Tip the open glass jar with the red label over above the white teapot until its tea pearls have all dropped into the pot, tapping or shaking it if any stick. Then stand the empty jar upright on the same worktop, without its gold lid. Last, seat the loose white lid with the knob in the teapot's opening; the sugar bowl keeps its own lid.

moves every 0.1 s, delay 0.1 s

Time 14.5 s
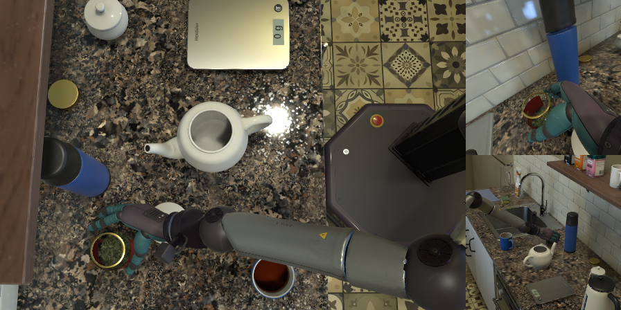C580 R442740253440559446433500574085t517499625i521603625m504595626r487607622l472604602e565663247

Rt503532498i501483502m498492503
Rt501534496i501483501m497492503
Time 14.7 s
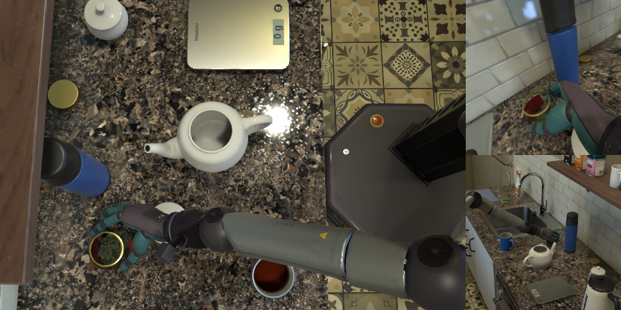C580 R442740253440559446433500574069t519510627i523594627m503593627r487607622l472604602e565663247

Rt500533496i501483501m498491502
Rm499489501
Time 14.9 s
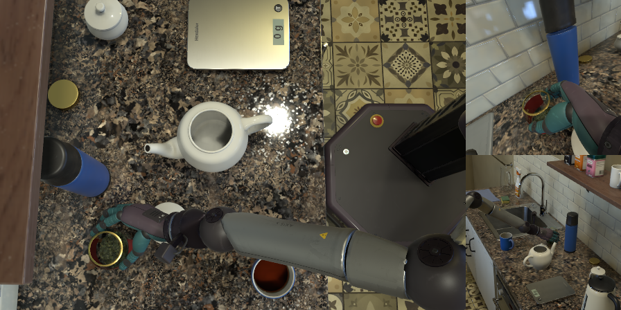C580 R442740253440559446433500574068t520511627i524594627m502594629r487607622l472604602e565663247

Rm500487501
Rt501532496
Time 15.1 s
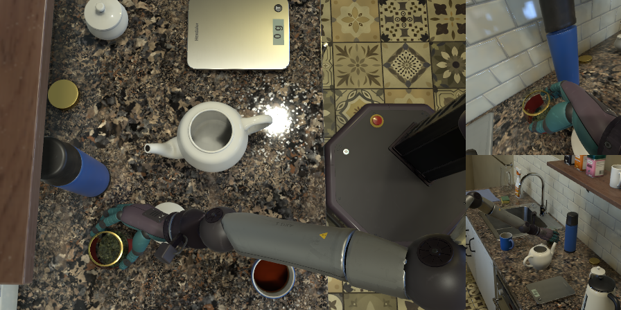C580 R442740253440559446433500574068t519511627i525593627m501594630r487607622l472604602e565663247

hold
hold
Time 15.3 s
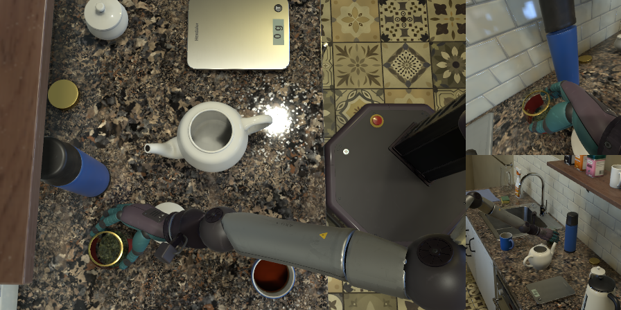C580 R442740253440559446433500575068t519511627i525593627m501594630r487607622l472604602e565663247

hold
R502490501
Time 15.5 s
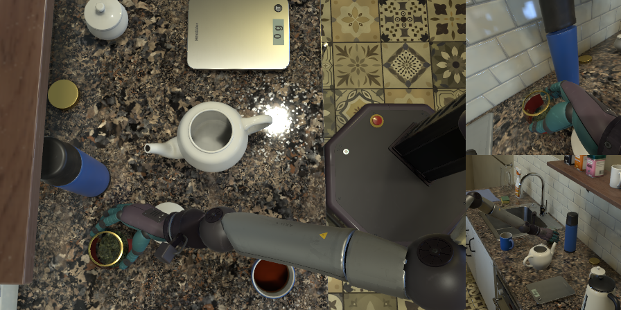C580 R442740253440559446433500575068t519511627i525593627m501594630r487607622l472604602e565663247

R503479503
R507465507501499499500
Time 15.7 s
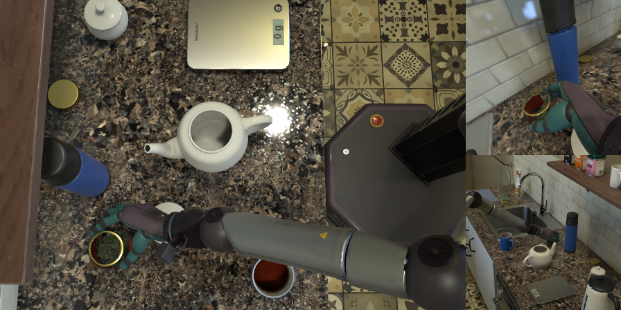C580 R442740253440559446433500575068t518511627i525593627m501594631r487607622l472604602e565663247

R513454513503499497500
R520447521506498495500
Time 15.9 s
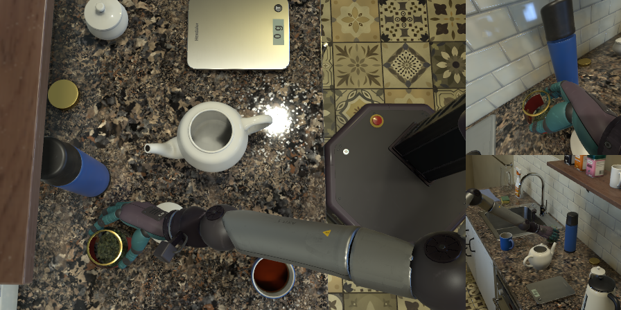C580 R443734254440560446433500574068t518511627i525593627m501594631r487607622l472604602e565658248

R527445528508497493500
R532447535511496491500
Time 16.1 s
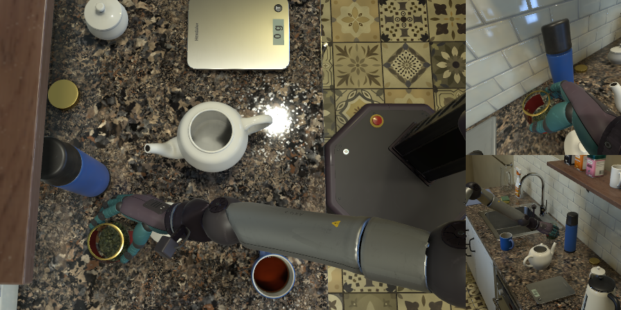C580 R446726257442563448433499574068t518511627i525593627m501594631r487607622l472604602e566648250

R535451539512495489500
R538455542514494487500
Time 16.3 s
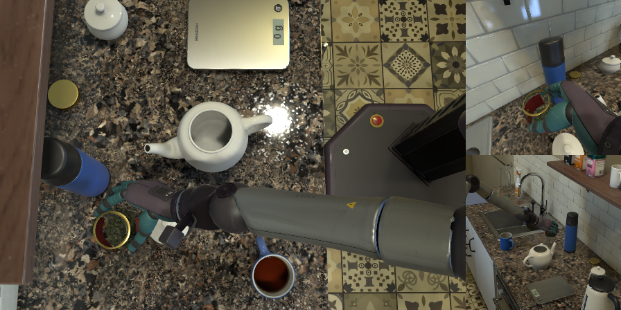C580 R451718263446569451431498573068t518511627i525593627m501594631r487607622l472604602e568636256

R539459545515494486500
R540463547517493485500
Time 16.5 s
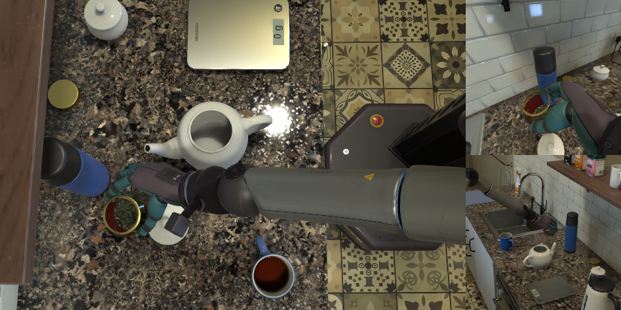C580 R457712270453576455429498570068t518511627i525593627m501594631r487607622l472604602e571624264

R540468549517493485500e524451567
R540473549518493484500e523460564
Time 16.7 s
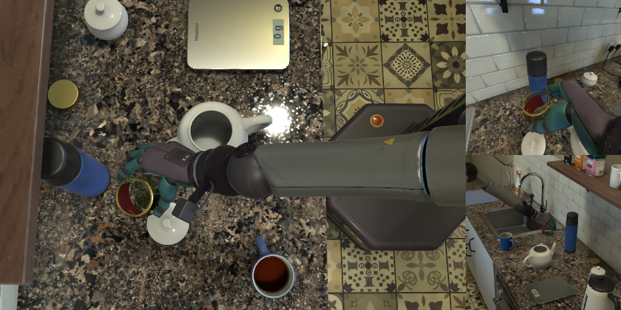C580 R463707278460583460427497568068t518511627i525593627m501594631r487607622l472604602e575614274

R539478549518493484500e523469556
R538484548519493484500e521476546
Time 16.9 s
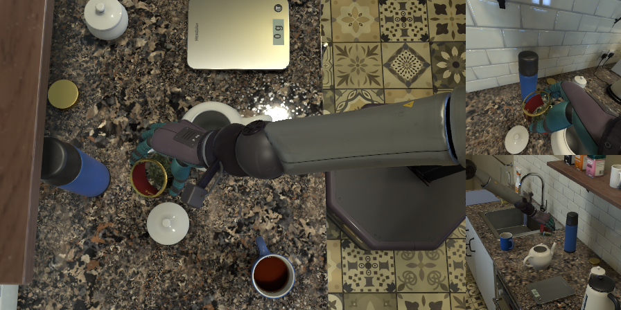C580 R470703286469589467424497565068t518511627i525593627m501594631r487607622l472604602e578607284

R538489547518493484500
R537496547518494484500
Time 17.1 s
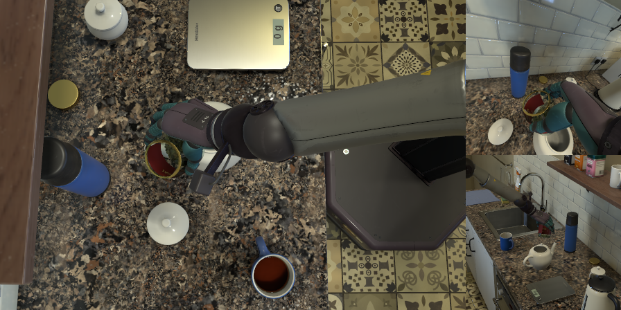C580 R476701293478595476421497562068t518511627i525593627m501594631r487607622l472604602e582603292

R536502546518494484500
R536510545518494484500
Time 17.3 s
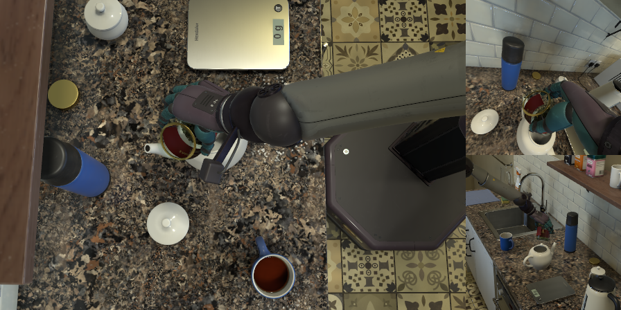C580 R482700301487598485419498559068t519511627i525593627m501594631r487607622l472604602e585600297

R534517544518494484500
R533524541517494485500
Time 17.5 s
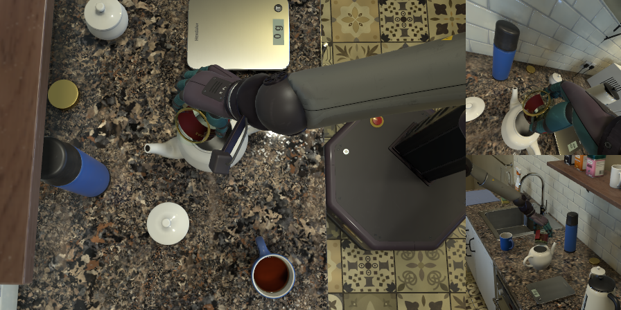C580 R487702309496600494417500556068t519511627i525593627m501594631r487607622l472604602e586599299

R529528537516494487500
R524528529512496489500
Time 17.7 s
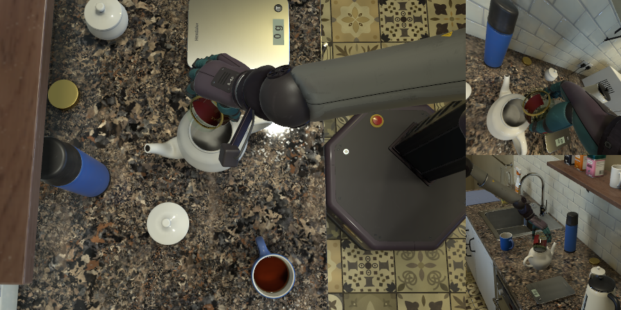C580 R493706316504600504415501553068t519511627i525593627m501594631r487607622l472604602e586599300

R517523521509497492500
R511516513
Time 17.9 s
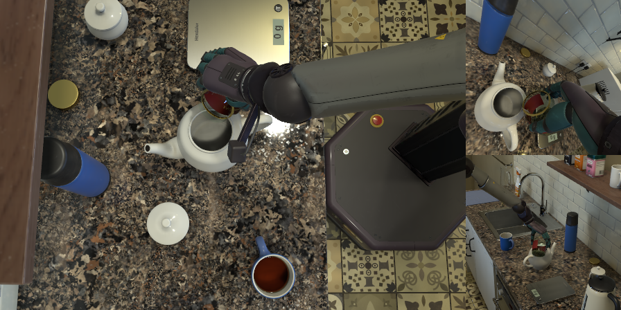C580 R496711321510599511414503551068t519511627i525593627m501594631r487607622l472604602e584600299

R506508507503499498500
hold
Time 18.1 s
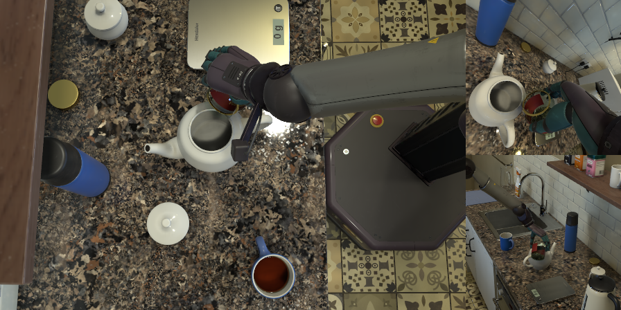C580 R498714323512598513414504551068t519511627i525593627m501594631r487607622l472604602e583601298

hold
hold
